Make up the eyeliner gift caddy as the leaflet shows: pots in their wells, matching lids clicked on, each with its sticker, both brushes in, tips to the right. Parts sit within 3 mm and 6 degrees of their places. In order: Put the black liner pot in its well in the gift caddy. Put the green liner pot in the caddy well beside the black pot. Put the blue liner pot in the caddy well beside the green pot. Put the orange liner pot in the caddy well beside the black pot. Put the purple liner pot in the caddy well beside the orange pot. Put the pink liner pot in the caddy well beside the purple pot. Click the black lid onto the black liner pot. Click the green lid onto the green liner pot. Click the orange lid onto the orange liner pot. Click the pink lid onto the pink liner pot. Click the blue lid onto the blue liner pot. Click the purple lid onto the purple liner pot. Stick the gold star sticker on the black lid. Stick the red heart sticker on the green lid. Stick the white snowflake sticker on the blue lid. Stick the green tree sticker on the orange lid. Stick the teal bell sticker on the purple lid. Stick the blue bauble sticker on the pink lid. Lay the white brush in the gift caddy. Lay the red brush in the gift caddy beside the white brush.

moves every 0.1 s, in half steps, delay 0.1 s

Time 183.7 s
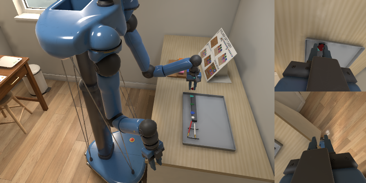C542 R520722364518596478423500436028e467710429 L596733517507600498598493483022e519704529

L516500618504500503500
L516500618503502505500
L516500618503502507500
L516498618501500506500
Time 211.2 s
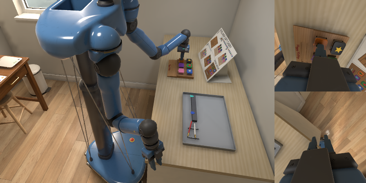C542 R520722365518596478423500436028e467710429 L595735613500600500599500483000e531691567

L501484406
L502492384
L503498376501500496500
L503500378501500494500
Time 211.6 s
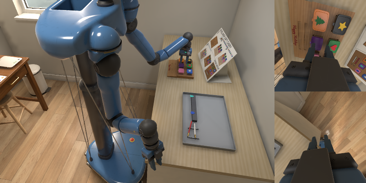C542 R519722364518596478423500436028e467710429 L595732591501600501599500483035e528697557

L503502378502498492500
L503500378500498492500
L503500376497500493500
L503500376497500495500
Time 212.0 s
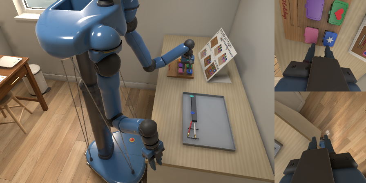C542 R520722365518596478423500436028e467710429 L596732564507600502598494484035e521703545

L503500378
L503500378496500497500
L503500376496500499500
L503500378496500501500
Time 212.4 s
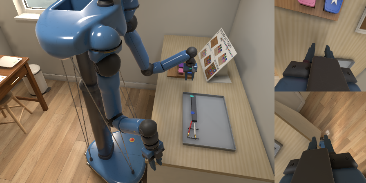C542 R520722364518596478423500436028e467710429 L596733537509600501598491484035e517705536

L504502382495500503500
L505506389497500505500
L504518411500500510500
L503528437501500513500
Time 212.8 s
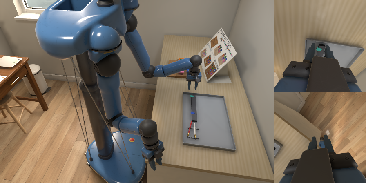C542 R520722364518596478423500436028e467710429 L596734512505600499599495484035e519704528

L501528465500500510500
L501522486
L501514496
hold
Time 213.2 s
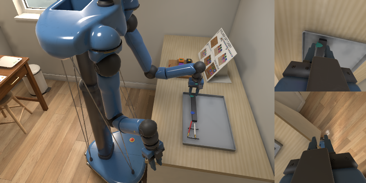C542 R520722364518596478423500436028e467710429 L596739505499600500599501484035e522702525

hold
hold
hold
L496508501
L493516503
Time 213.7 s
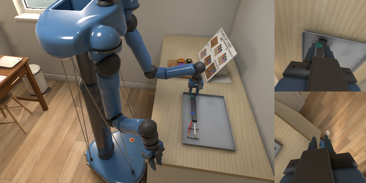C542 R520722364518596478423500436028e467710429 L596740505500600500599500484035e522702525

L494514501
L498506500
L500506500
L500506500
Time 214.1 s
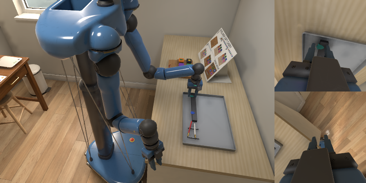C542 R520722364518596478423500436028e467710429 L595742505500600500599500484035e521703525

L500504500
L500502500
hold
L500500500500502498497
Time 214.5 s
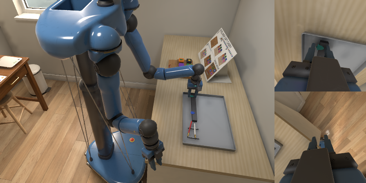C542 R520722364518596478423500436028e467710429 L595743505500600500599500484035e520703525

hold
L500500500500500500500
L500500500500498500497
hold
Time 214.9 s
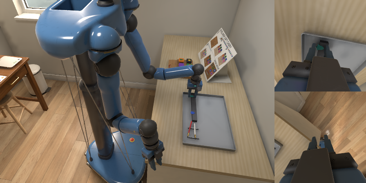C542 R520722364518596478423500436028e467710429 L595743505500600500599500483032e520703525

L500500500500500500497
hold
L500500500500500500497
hold
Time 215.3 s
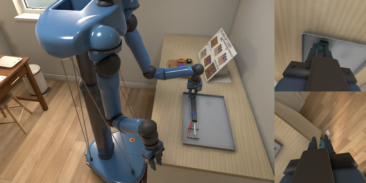C542 R520722364518596478423500436028e467710429 L596743505500600500599500484027e520703525

hold
L500500500500500500497
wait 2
L498492502
L499480504
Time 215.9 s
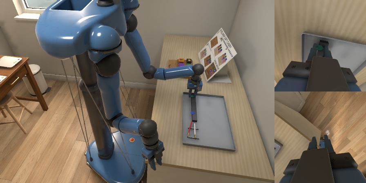C542 R520722364518596478423500436028e467710429 L596743505500600500599500484025e520703525

L498462518499500496500
L498450538498500491500
L495462574498500489500
L493480603500502490500
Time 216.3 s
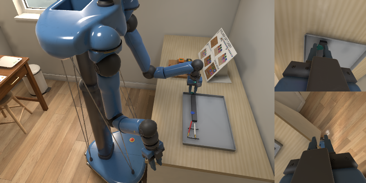C542 R520722364518596478423500436028e467710429 L595736509504600499599496484025e519703527

L492492615
L494498619503500496500
L494500619504500499500
L494500617506500501500
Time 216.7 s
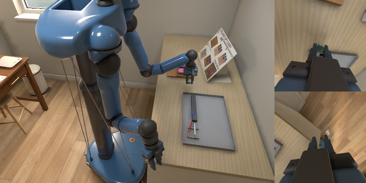C542 R519722365518596478423500436028e467710429 L594733534509600499598491483025e515705534

L494500617
L492500617504500503500
L492500617503500505500
L494500617503500507500
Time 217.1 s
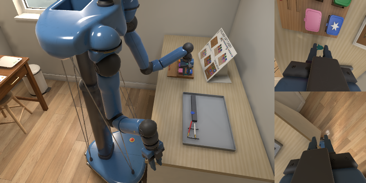C542 R520722364518596478423500436028e467710429 L593733559508600501598492483025e516705541

L495502613500500508500
L494500605498500508500
L494500587499500506500
L496502567499500506500
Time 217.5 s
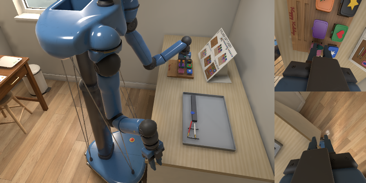C542 R520722364518596478423500436028e467710429 L592733584503600501598497483025e522701551

L497504544
L499506524
L500504510
hold
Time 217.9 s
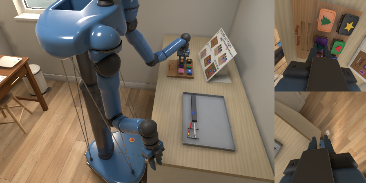C542 R520722365518596478423500436028e467710429 L591735595500600500598500483025e525698557

hold
hold
hold
L500506500500498500500
L502510498500496500500
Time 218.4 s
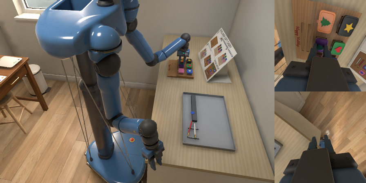C542 R520722364518596478423500436028e467710429 L591735595500600500599500483025e525698557

L500508498
L500506500
hold
L500502500500500500509
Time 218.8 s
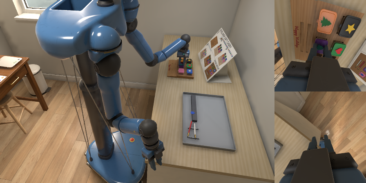C542 R520722364518596478423500436028e467710429 L592737595500600500599500484025e524699556

hold
hold
hold
hold
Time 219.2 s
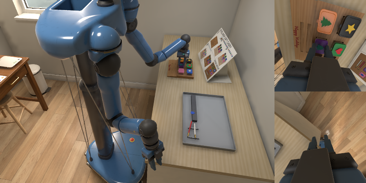C542 R520722364518596478423500436028e467710429 L592737595500600500599500484034e524699556

hold
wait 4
L500494500
L500488500500500500466
hold
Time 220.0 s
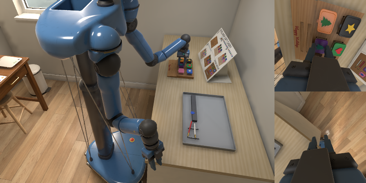C542 R520722364518596478423500436028e467710429 L592736595500600500599500484034e525699556

hold
hold
hold
hold
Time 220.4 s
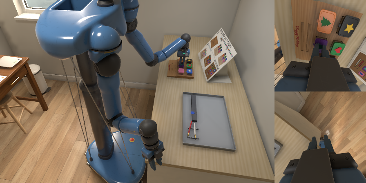C542 R520722364518596478423500436028e467710429 L592735595500600500599500484005e525698557

hold
L500502500
L498506500
L498510500
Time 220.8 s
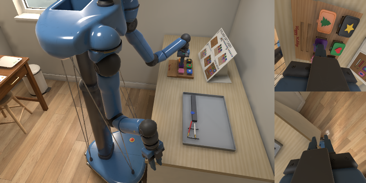C542 R520722364518596478423500436028e467710429 L592736595500600500599500484000e525698557

L500510500
hold
hold
hold
L500502500
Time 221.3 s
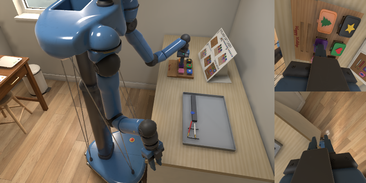C542 R519722364518596478423500436028e467710429 L591736595500600500599500484000e524698556

L499492496500500500535
L499484467501500496500
L500478433504500493500
L498484400504500491500
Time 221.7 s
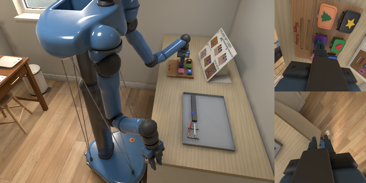C542 R520722365518596478423500436028e467710429 L591734590502600501599498484009e523699555

L499492379502500490500
L498498371500502492500
L498500371499502494500
L498502373497500495500
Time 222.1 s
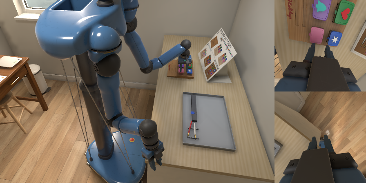C542 R519722364518596478423500436028e467710429 L591732563509600503598492483035e515705544

L500500373496500497500
L500500371496500497500
L499500369494500499500
L498500371494500501500
